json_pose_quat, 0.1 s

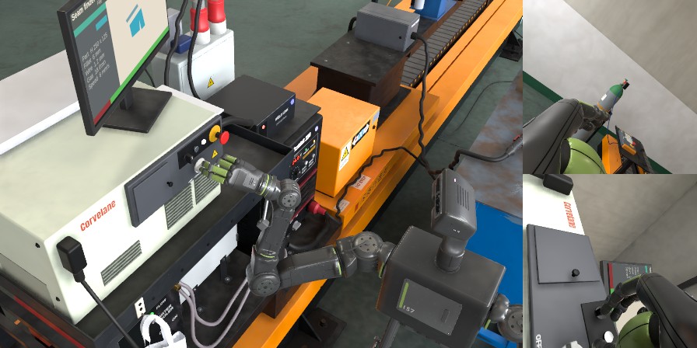R 274 -612 1487, 2 -100 1, 75 2 66, 29, tips 15 25 125, 24 68 125, 6 69 125, -10 40 66, -21 39 60. L 435 326 1391, 47 -87 -15, -88 -45 -15, 96, tips 15 12 123, 21 -106 124, 4 -106 125, -13 -107 122, -28 -104 102. Camera 1120 113 2415, -63 -42 -65, -56 83 1
{"right": {"position": [0.274, -0.612, 1.487], "rotation": [0.651, 0.639, 0.294, -0.286], "gripper": 0.029, "thumb": [0.015, 0.025, 0.125], "index": [0.024, 0.068, 0.125], "middle": [0.006, 0.069, 0.125], "ring": [-0.010, 0.040, 0.066], "little": [-0.021, 0.039, 0.060]}, "left": {"position": [0.435, 0.326, 1.391], "rotation": [0.290, 0.620, -0.439, 0.582], "gripper": 0.096, "thumb": [0.015, 0.012, 0.123], "index": [0.021, -0.106, 0.124], "middle": [0.004, -0.106, 0.125], "ring": [-0.013, -0.107, 0.122], "little": [-0.028, -0.104, 0.102]}}

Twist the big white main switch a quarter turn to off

{"right": {"position": [0.268, -0.614, 1.479], "rotation": [0.671, 0.659, 0.243, -0.237], "gripper": 0.028, "thumb": [0.015, 0.025, 0.124], "index": [0.024, 0.069, 0.126], "ring": [-0.010, 0.040, 0.065]}, "left": {"rotation": [0.289, 0.619, -0.439, 0.583]}}
